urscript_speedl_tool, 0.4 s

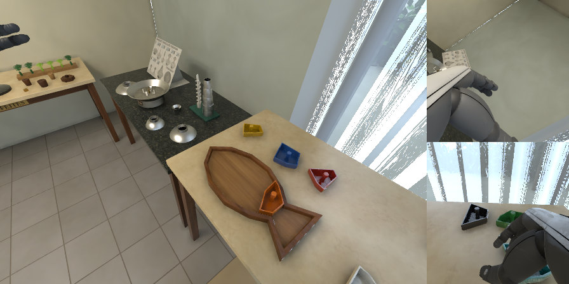R 565 506 -2, -18 79 59, 95 -1 30, 21, tips 15 22 124, 15 72 125, 7 44 74. L -327 81 314, 92 -17 36, 35 -9 -93, 96, tips 15 12 123, 21 -106 124, 4 -106 125. Base. Camera 610, 0 69 73, 100 0 0

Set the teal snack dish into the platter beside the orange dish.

speedl(in_tool([-0.152, 0.103, -0.092, -0.40, -0.01, 0.54]), a=5) # right
rq_move(199) # right
set_thumb([0.000, 0.000, 0.000]) # right
set_index([0.000, 0.000, 0.000]) # right
set_middle([0.000, 0.000, 0.000]) # right
speedl(in_tool([0.000, 0.000, 0.000, 0.00, 0.00, 0.00]), a=5) # left
rq_move(0) # left
set_thumb([0.000, 0.000, 0.000]) # left
set_index([0.000, 0.000, 0.000]) # left
set_middle([0.000, 0.000, 0.000]) # left
set_base([0.000, 0.000, 0.000])
